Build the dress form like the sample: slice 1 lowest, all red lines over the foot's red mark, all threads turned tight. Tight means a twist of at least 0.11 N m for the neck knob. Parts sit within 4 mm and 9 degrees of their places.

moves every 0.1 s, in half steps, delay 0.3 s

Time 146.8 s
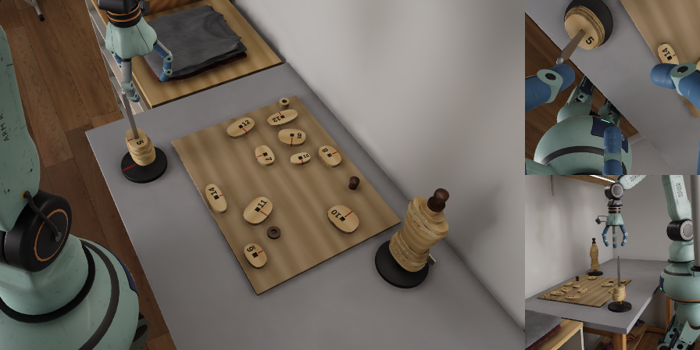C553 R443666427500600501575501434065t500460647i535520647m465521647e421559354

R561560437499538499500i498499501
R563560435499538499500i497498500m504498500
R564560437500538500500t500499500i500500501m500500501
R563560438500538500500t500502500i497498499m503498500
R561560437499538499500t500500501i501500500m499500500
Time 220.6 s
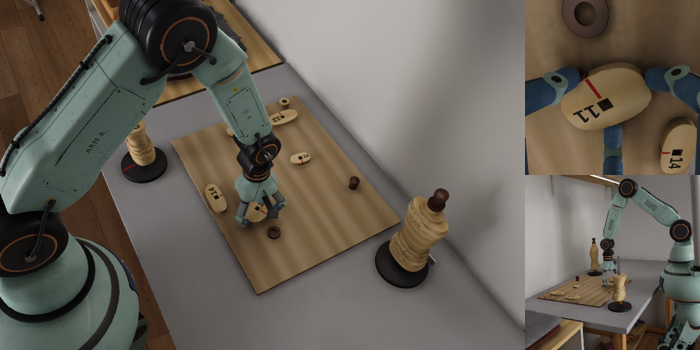C553 R500733399500600500400500510061t500461647i533519646m468519646e469590379

R475406515499520501500
R465424519499530501500
R458446523500536500500
R455456526500538500500
R455458526499538501500
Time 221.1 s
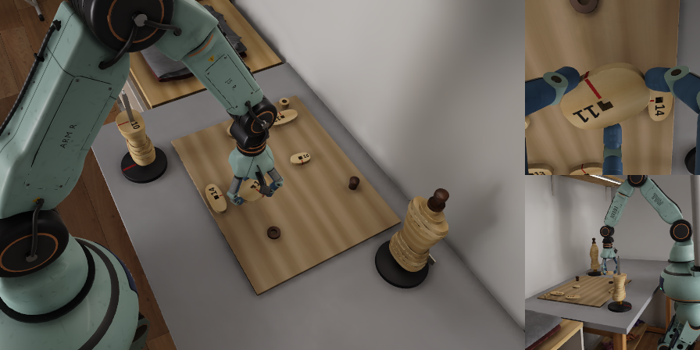C553 R495711401500600500403500524061t500461647i533519646m468519647e455576373

R457458525499538501500
R457458525500538500500
R454458525501538501500
R454458525501538501500i496496499m506494498
R455458526499538501500
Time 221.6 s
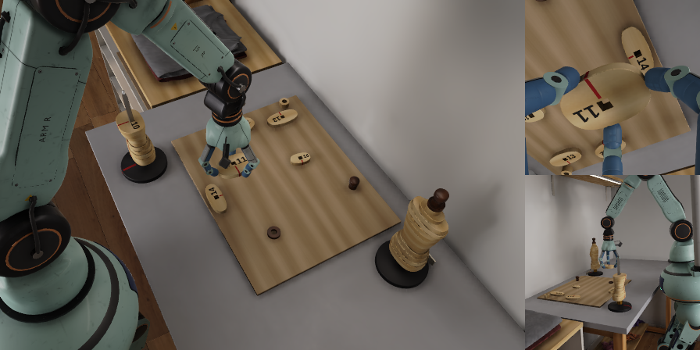C553 R483699408501600499418501557061t500461647i533519646m468519647e443569370

R455458526499538501500
R455458526500538500500
R457456525500538500500
R457458525501538501500
R455458526501538501500
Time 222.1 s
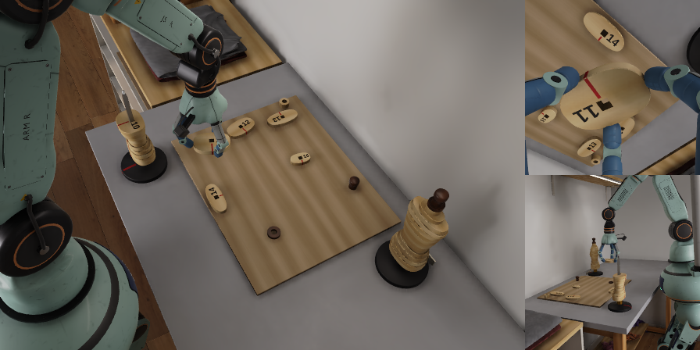C553 R469686416501600498446502584061t500461647i533519646m468518646e433564365

R454458525499536501500
R454458525499538501500
R455458526500538500500
R455460526500538500500
R452462526500538500500
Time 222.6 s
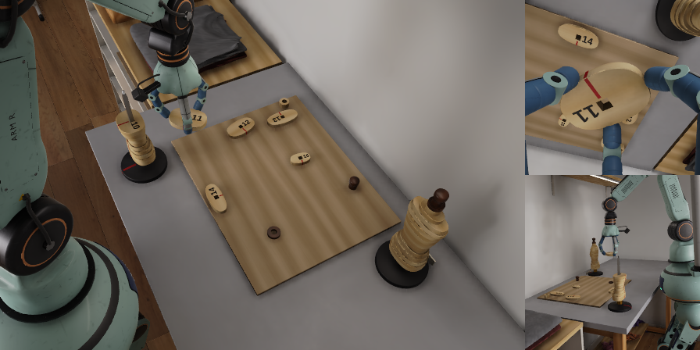C553 R458675422500600498476502597061t500461647i533519646m468518646e426561361

R452466526500538500500
R451468528501538501500
R450470529501538501500
R447472529500538500500
R447476529500536500500
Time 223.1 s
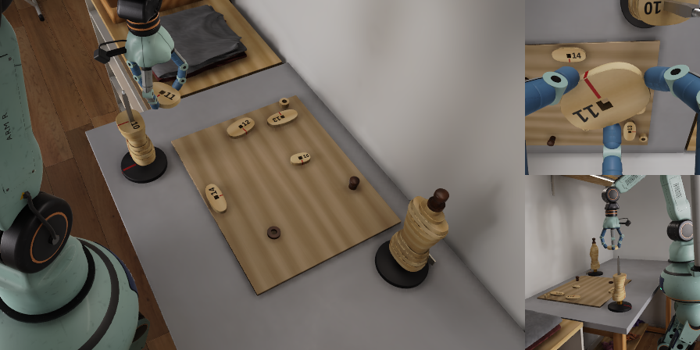C553 R444665431500600498515502599061t500461647i533519646m468518646e422560359

R451480528500534500500
R461484523499530501500
R473488516499520501500t500506499i496498500
R483492509501512501500
R492496503
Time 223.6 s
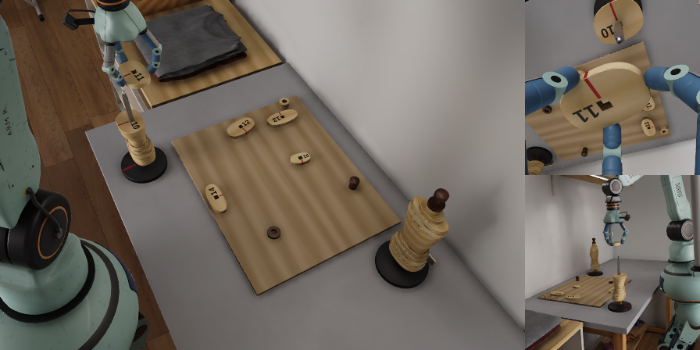C553 R432659437500600497543503590061t500461647i533519646m468518646e420561361

hold
hold
hold
R494512500
R489524500501498499500
R480538500503498497500
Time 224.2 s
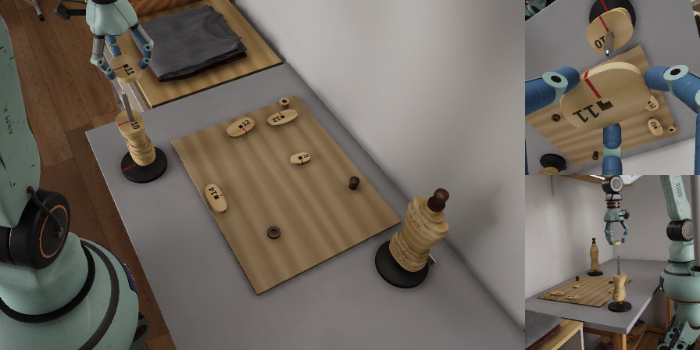C553 R430658439500600497547503588061t500461647i533519647m468518646e420561361

R475550498506498497500
R477550498
R487542499501500499500
R497536500
R500534500
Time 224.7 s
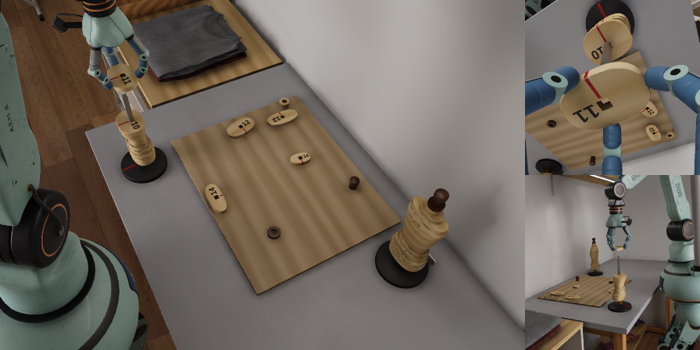C553 R425668438502600500546500589061t500461647i533519647m468518646e419561364

R500536500i497497499
R500542500
R499556501
R499566501
R499562501
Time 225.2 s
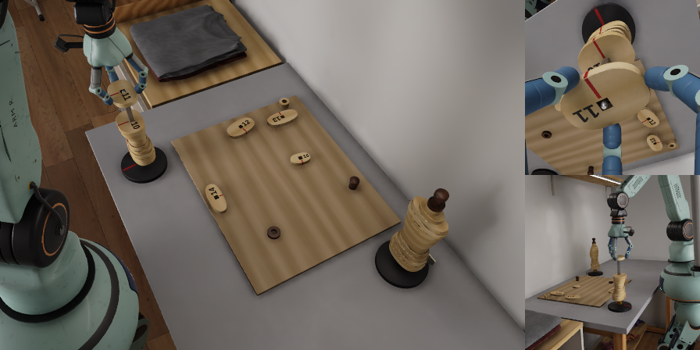C553 R425678438502600500546499589061t500460647i533519647m467518646e419563369

R499552501
R500538500
R500524500t500504499i498498500m505496499
R499512501t500501500i499499500m502499500
Rt500499500i501501500m499500500
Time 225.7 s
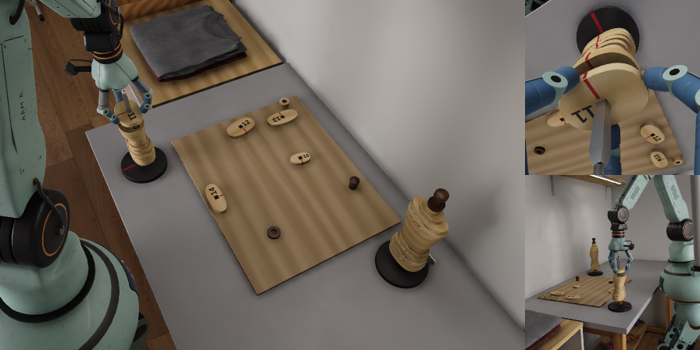C553 R424693438502600500546499589061t500461647i533518646m467518646e420567379

R500500500t500497500i503502500m497501500
Rt500495500i505503500m496502500
hold
Rt500498500i503502500m497502500
Ri502502500m498502500
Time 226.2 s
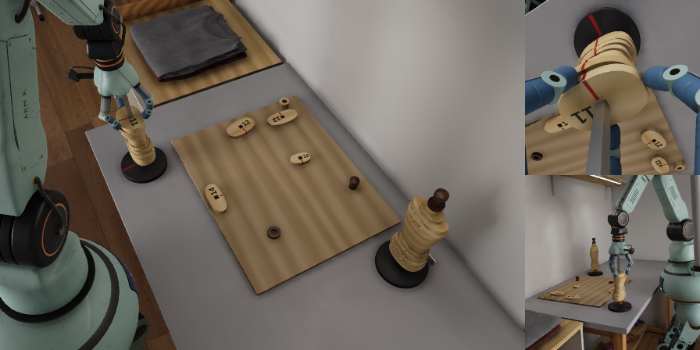C553 R424695438502600500546499589066t500458647i535519647m464519647e420568380

Rm499502500
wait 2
R500490500
R500476500
R500454500
R500432500501500501500
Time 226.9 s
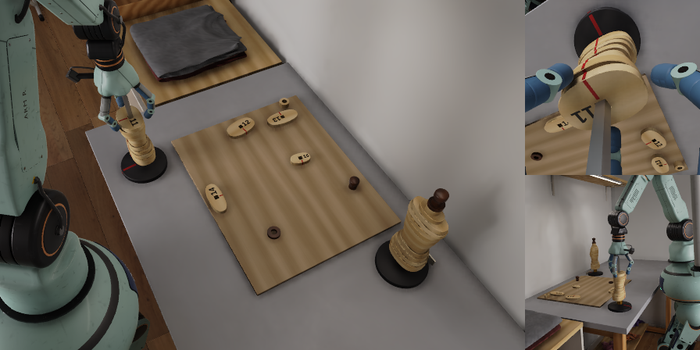C553 R424695438502600500546499589073t500455647i538522647m462522647e420568379

R500412500500500503500
R501398499
R509394503
R520406508499502501500t500501500i499500500m501500500
R550450523499506501500t500505499i495497499m506497499
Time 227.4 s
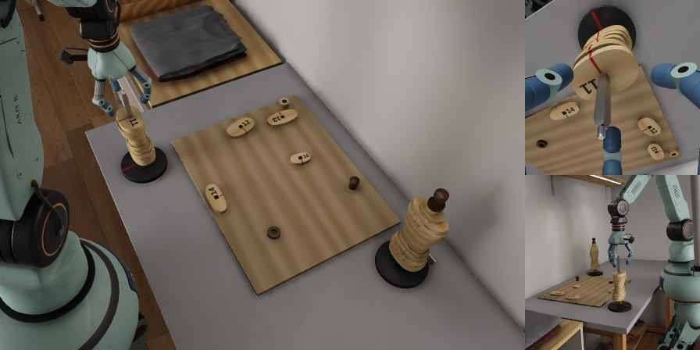C553 R424678438501600500546499589073t500455647i538522647m462522647e419562367

R578496537499510501500t500501500i499500500m501500500
R591530544500512500500t500504499i495497499m505497499
R590548543500512500500t500499500i501500500m499501500
R581562537500512500500
R575572534501512499500t500499501i502501501
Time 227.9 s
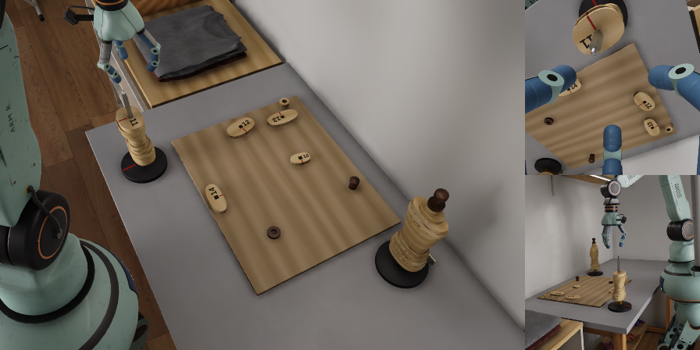C553 R437664444499600500551500586067t500458646i536521646m464521646e423563369

R567576532500510497500
R564584532500510497500
R563588530501512499500
R560586527501512499500
R560586527501512499500
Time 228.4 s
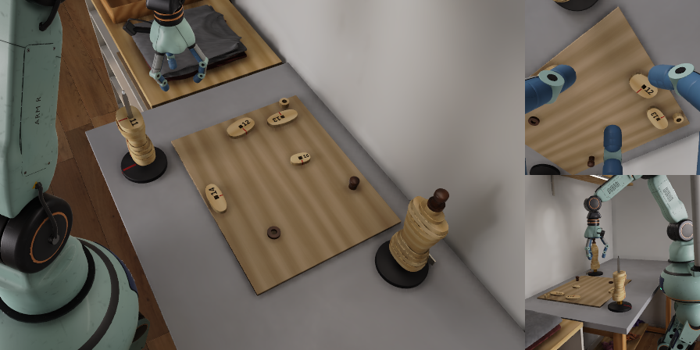C553 R458682453499600499560501580068t500458647i537521647m464521646e433574386

R560586530501510499500
R560586530501510499500
R561584529501512499500
R551574525501510499500
R544562521501508499500
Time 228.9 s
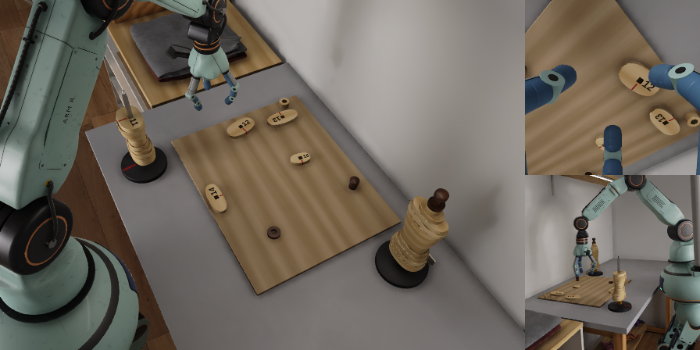C553 R476707462499600499569501573068t500458647i537521647m464521646e445591401

R530544515501506499500
R517526508
R507512504
hold
hold
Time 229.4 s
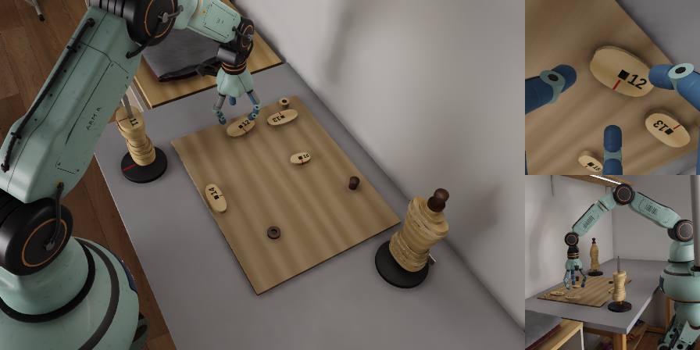C553 R486721466499600499573501568068t500458647i537521647m464521646e453604408

hold
R497514500
R497530500
R497546500
R497556500
R499548499
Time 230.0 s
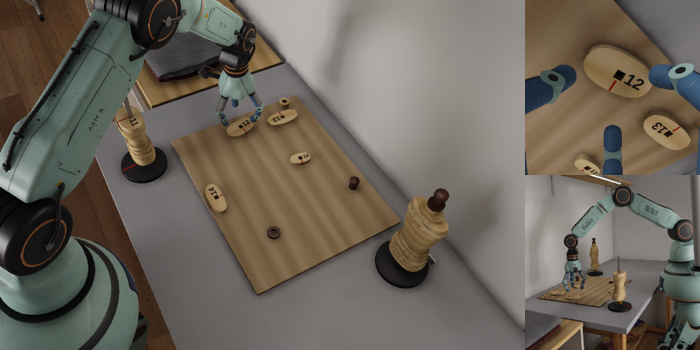C553 R486724467500600500573500568068t500458647i537521647m464521646e453607409

R500532500
R500516500
hold
hold
Rt500506500i495497500m505497501
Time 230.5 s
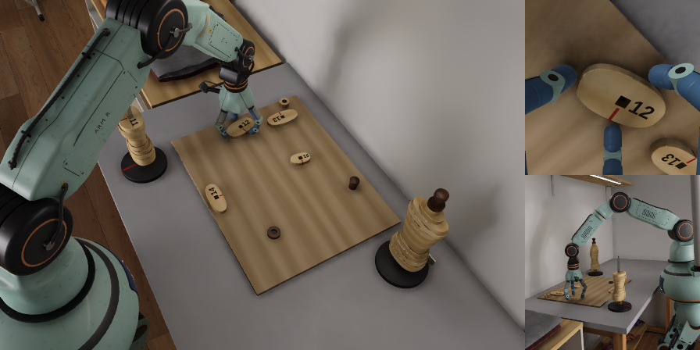C553 R486736466500600500573500568068t500458647i537521647m464521646e455613412

Ri491495500m509495501
Rt500506500i495497500
Rt500506500i495497500m505497500
Rt500503499i497498499m504498499
R500500500t500506498i492496497m507496497
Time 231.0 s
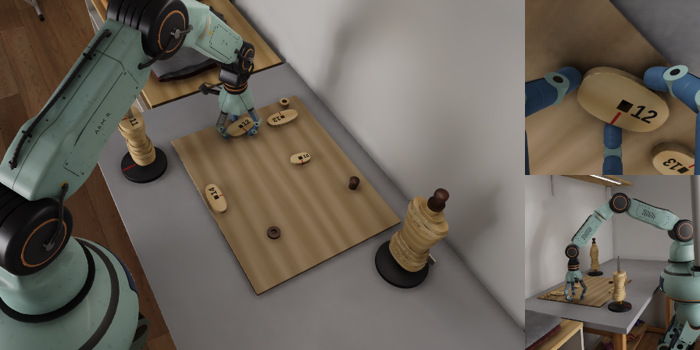C553 R486736466500600500573500568057t500463647i532518647m469518647e454613412

Rm508496497
Ri492497498
Rt500504499
hold
hold
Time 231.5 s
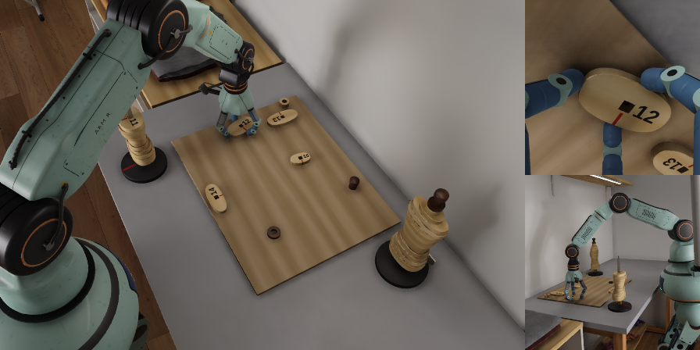C553 R486736466500600500573500568055t500465646i531518646m469518647e454613412

R500488500
R500474500
R500452500
R497430497500502500500
R489410495500510500500
R480402489500520500500
R469414483500528500500
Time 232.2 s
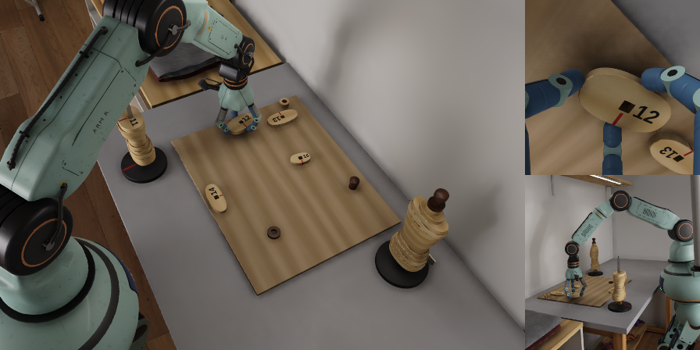C553 R486728467500600500573500568055t500465646i531518646m469518647e453606409

R463436481500534500500
R460446481499536501500
R459448479499536501500
R459448479500538500500
R459448479501538501500i492498498m508498498
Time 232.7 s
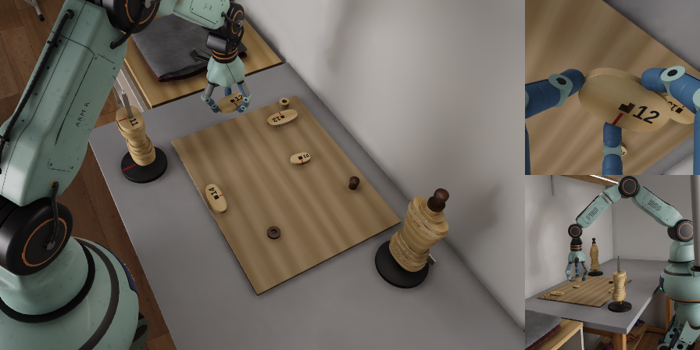C553 R479706463501600500587499549055t500465646i531518646m469518647e445590400

R459448479500538503500
R460450478499538501500
R459450479499538501500
R460448481500536500500
R460448481500536500500
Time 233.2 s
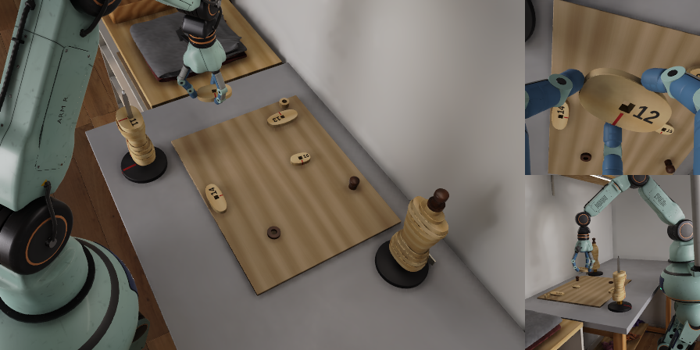C553 R467692457500600501599500515055t500465646i531518646m470518647e437578391

R459450479499538501500
R459450479500538503500
R457452478501536501500
R457456478500536500500
R453458477499538501500
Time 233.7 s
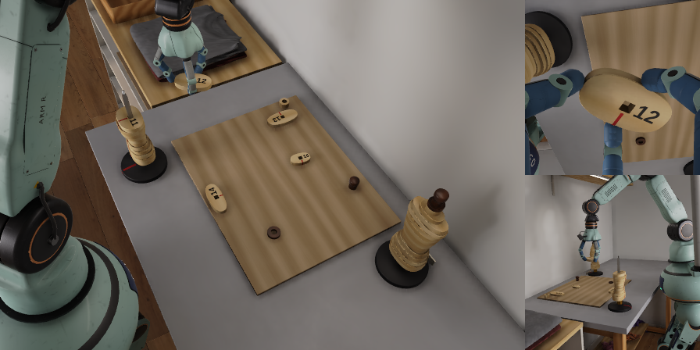C553 R456678452500600500598500480055t500465646i531518646m470518647e430570380

R453464477499538501500
R450470474500536500500
R447476474500536500500
R443478473500538503500
R443484473500538503500
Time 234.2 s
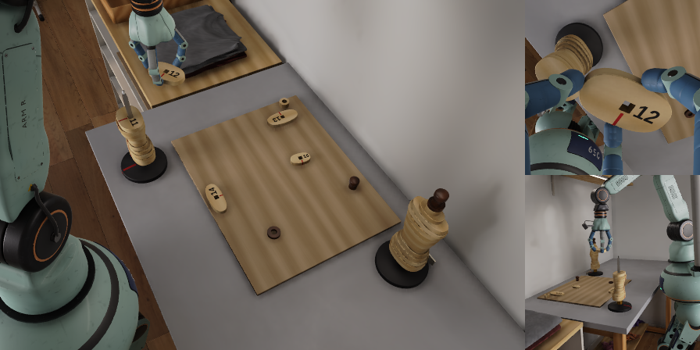C553 R444667446500600500585500447055t500465646i531518646m470518647e423564369

R443488473499536501500
R447490474500532500500
R457492478500526500500
R469494483499520501500
R481496490500512503500
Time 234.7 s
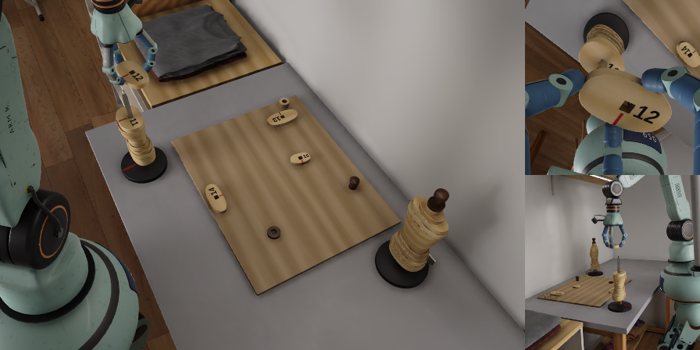C553 R427662438501600500560500420055t500465646i531518646m470518647e419560360

hold
R499500499t500502499i492498498m508498498
hold
hold
R503508506
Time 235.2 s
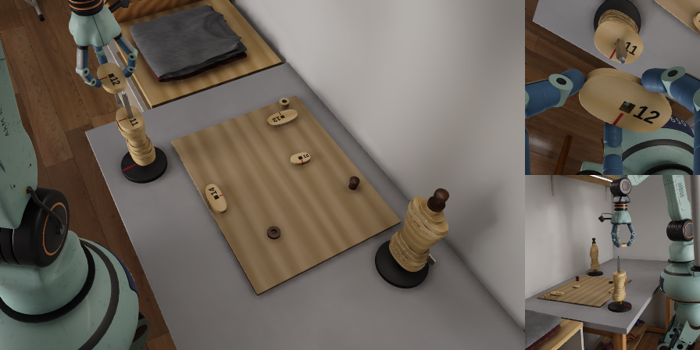C553 R422661435500600501551501414055t500465646i531518646m470518647e418559357

R504518510499502499500
R507532518
R509542523500502500500
R507542518i492499498
R504534510
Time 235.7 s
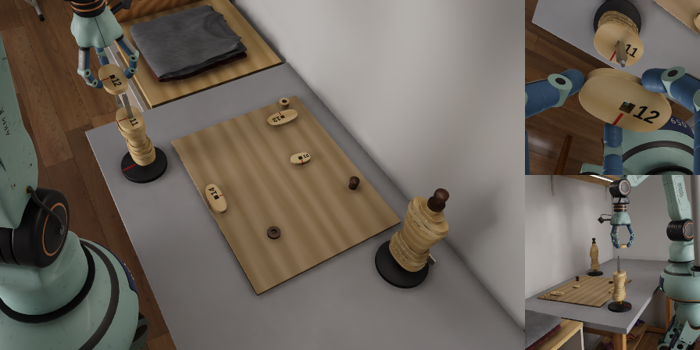C553 R423664437500600500551500414055t500465646i531518646m470518647e418560361

R503532503500500500500
R500532500
R500532500t500502500
R500536500
R500548500
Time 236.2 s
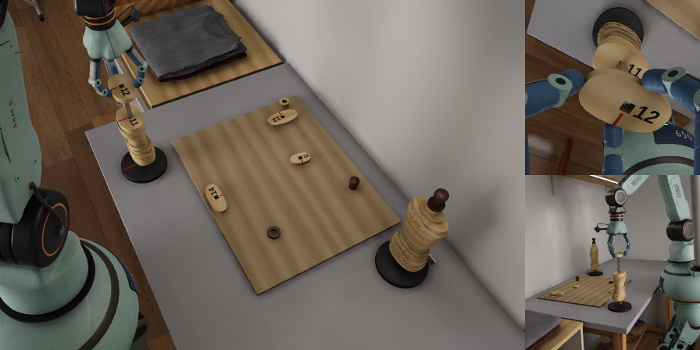C553 R424674440500600499550499413055t500465646i531518646m469518647e419563368

R500558500
R499552501
R499544501
R500530500
R500520500i494498499m506498499
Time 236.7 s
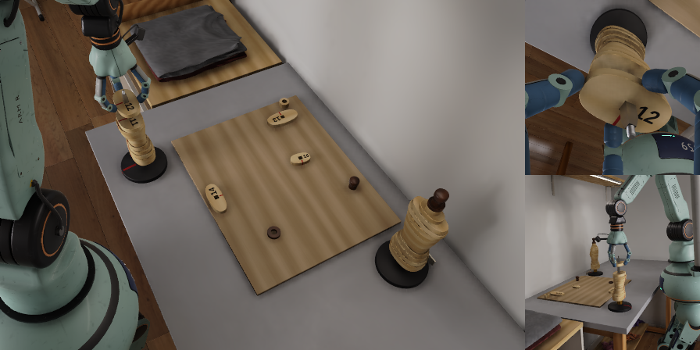C553 R424687440500600499550499413055t500465646i531519646m469518647e420566376

R500510500t500501500i498499500m502499500
Rt500499500i501501500m499501500
Rt500497500i503502500m497502500
Rt500494500i504503500m495503500
Rt500494500i505503500m494503500
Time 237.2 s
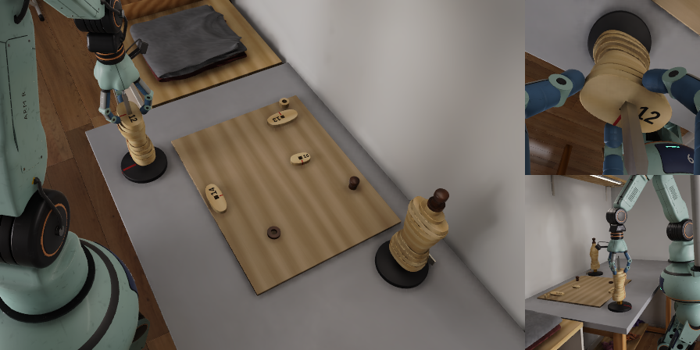C553 R424693440500600499550499413056t500465646i531519647m469519647e420567379

Ri503501500
Ri501500500m498500500
hold
hold
R500490500
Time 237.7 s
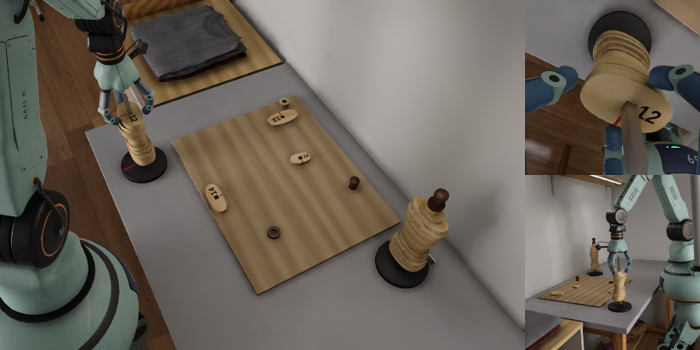C553 R424693440500600499550500413069t500459646i536522647m463522647e420567379

R500476500
R500454500
R500432500
R499414499
R503402500
R516402504500494500500
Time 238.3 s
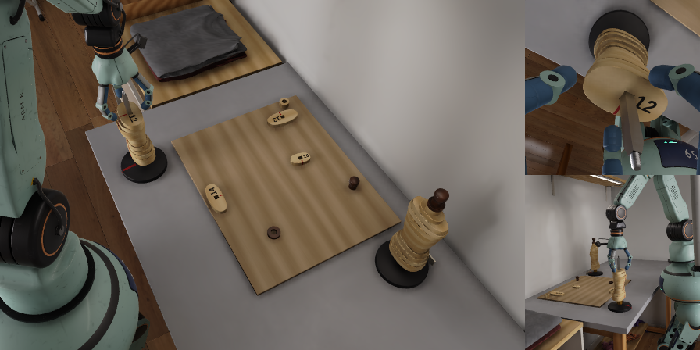C553 R424683440500600500550500413068t500459646i536522647m463521647e420565373

R531420511500486500500t500504500i496497500m504497500
R556460523500476500500t500503500i496497499m505497499
R574504533499468499500t500503500i497498500m504498500
R580530536499466499500t500503499i496498499m504498499
R580538536499464499500t500500501i500500501m500500501
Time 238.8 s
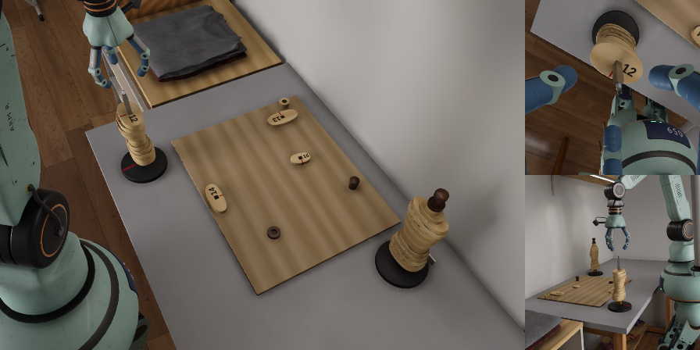C553 R429662442500600501557501418065t500460646i535520647m465520647e420561364

R575542531501464499500t500503499i496497499m504498499
R574548530501462499500t500500501i501500500m499500500
R571550530501464499500
R570554532500464497500
R568556530500464497500
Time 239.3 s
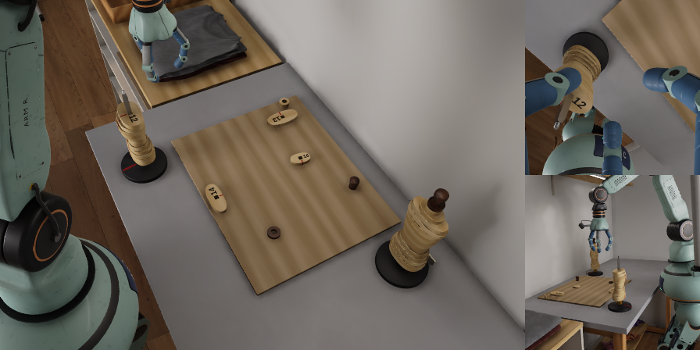C553 R450671450499600500580500440056t500463646i531518646m469518646e428568378

R567558529500464500500
R568556527500464500500
R568554527501464499500
R567556529501464499500
R568558530501464499500
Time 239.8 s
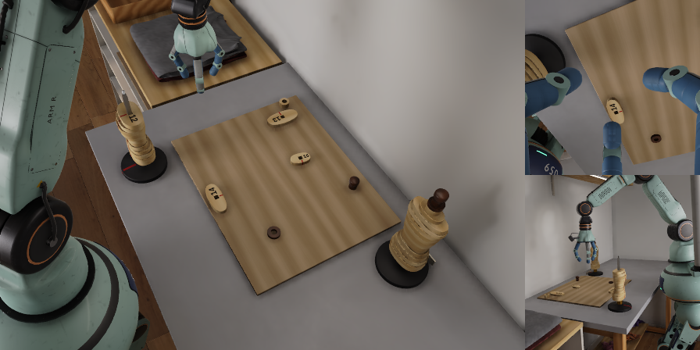C553 R469686458499600499596501471059t500463647i532518646m468518646e439580392

R568556530501464499500
R570558529501464499500
R567556529500464497500
R567556529500464497500
R567556529501464499500
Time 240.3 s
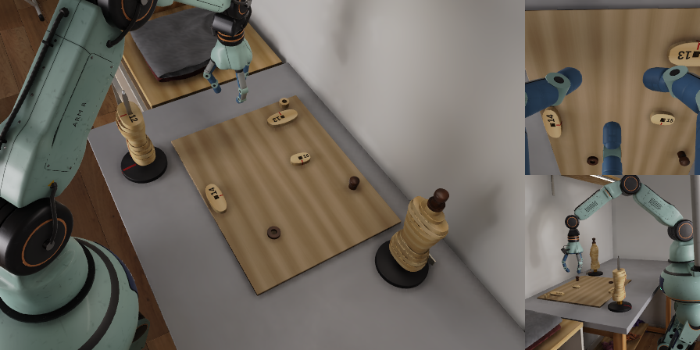C553 R488701466499600500600501505059t500463647i532518646m468518646e451596402

R565554527500466500500
R560550525501468499500
R550542520501474499500
R534526514501482499500
R520518508501490499500
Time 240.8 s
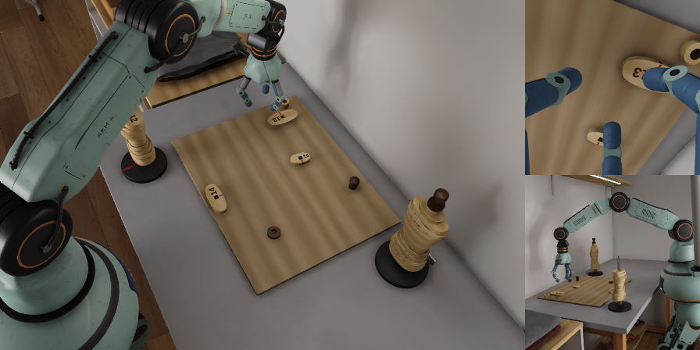C553 R506717474499600499592501538059t500463647i532518646m468518646e462619410

R509506506501496499500
hold
hold
R500500500
R500502500
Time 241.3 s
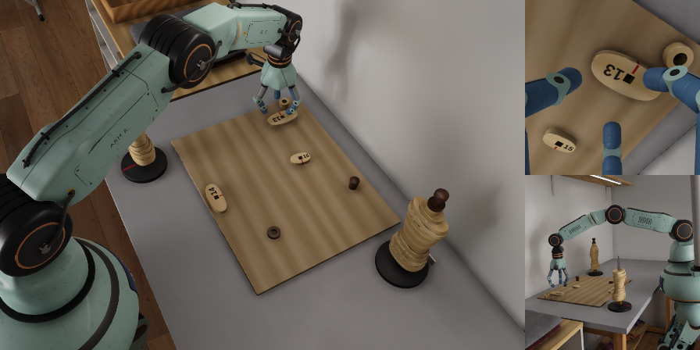C553 R513722476500600500587500549059t500463647i532518646m468518646e465627411

R500508500
R500516500
R500532500500498500500
R500542500
R500546500
R499542501
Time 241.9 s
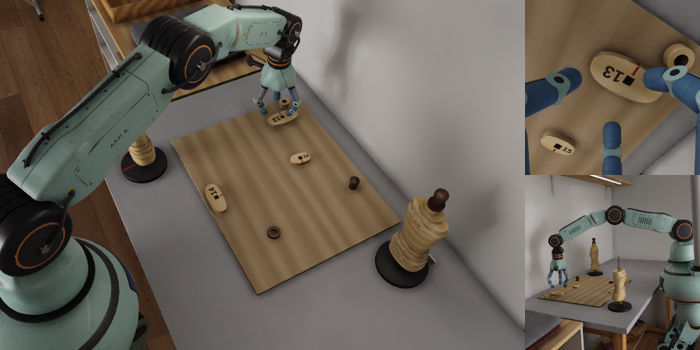C553 R513725476500600500587500549059t500463647i532518646m468518646e465630412

R500532500
R500520500
hold
hold
Rt500506500i496498501m505498501
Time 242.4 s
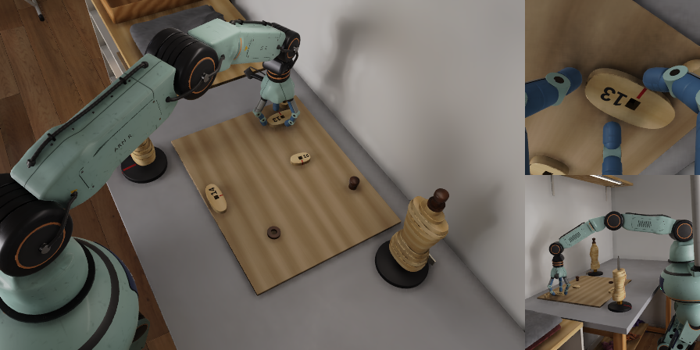C553 R513735476500600500587500549059t500463647i532518646m468518646e466636413

R500500500i491495501m509495501
Rt500506499i491495500m509495500
Rt500506500i495497500m502499500
Rt500504499i496498498m504498498
Rt500506498i493497497m508497497
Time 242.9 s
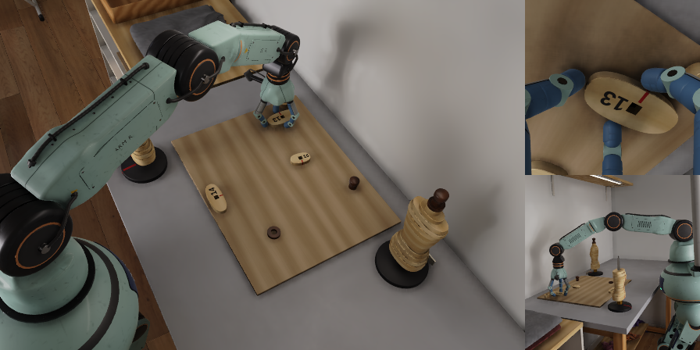C553 R513736476500600500587500549049t500468647i529516647m472516647e466636413

Ri492497497m509496497
hold
hold
R500490500
R500474500m509497497
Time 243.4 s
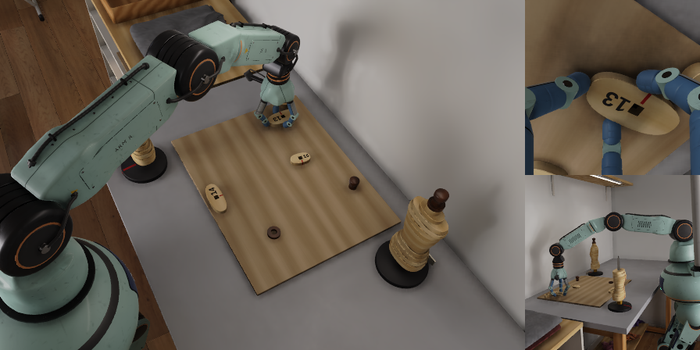C553 R513736476500600500587500549046t500471646i528515647m472515647e466636413

R500450500
R496432499500498500500
R484414493500492500500i493498498m508498498
R470408485499484501500
R454418475499472501500
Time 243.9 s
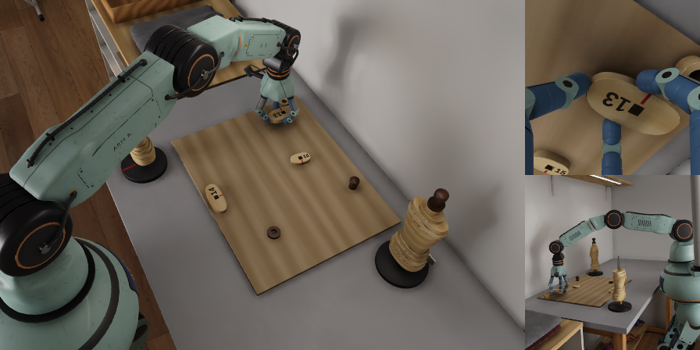C553 R513728476500600500587500550046t500471646i528515647m473515646e465629411

R443438470499466499500
R437446467499464499500
R437450467499462501500
R437450467499462501500
R437450467499462501500t500502500i492498498m508498498
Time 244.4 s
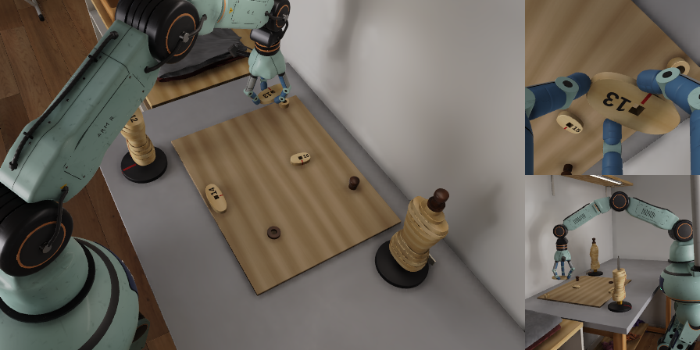C553 R500706470501600500571499570046t500471646i528515647m473515647e456603405

R436452468499464501500
R437452467499464501500
R437450467500462500500i491499498
R436450468500462500500
R439450468497464500500
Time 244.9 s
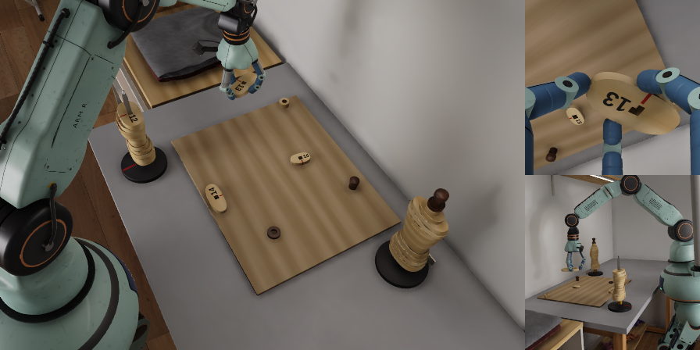C553 R484694462500600501546499589046t500471646i528515647m473516647e445585395

R439450468497464500500
R439452468499462501500
R437452467499462501500
R437454467499464501500
R434456467500464500500
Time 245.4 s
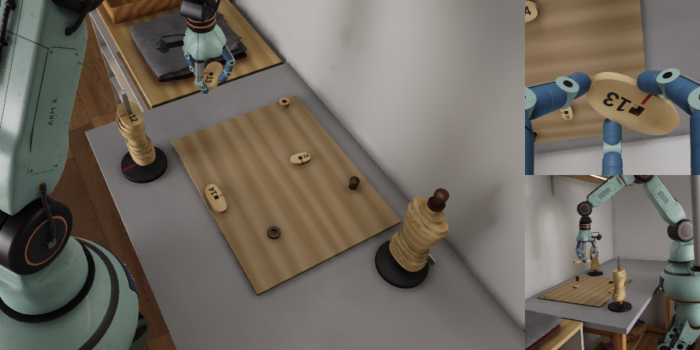C553 R467680453501600501511499599046t500471646i528516647m473516647e434572383

R433458466500462500500
R433462466499462501500
R433468466499464501500m509499498
R432472464497464500500
R437476467499468499500
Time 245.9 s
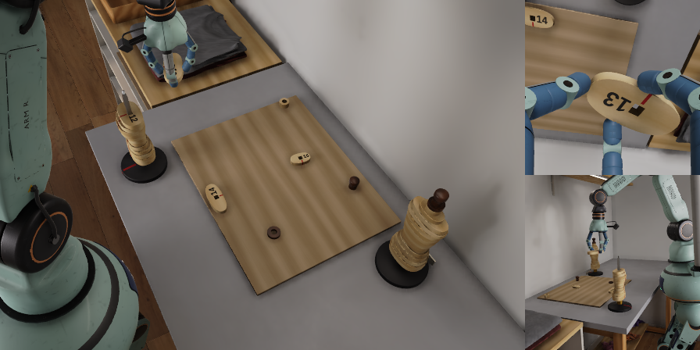C553 R447667443501600501472499596046t500471646i528516647m473516647e425563368

R447482474500474500500
R464490482500482503500
R480494489499488501500
R490496496
Rt500501499
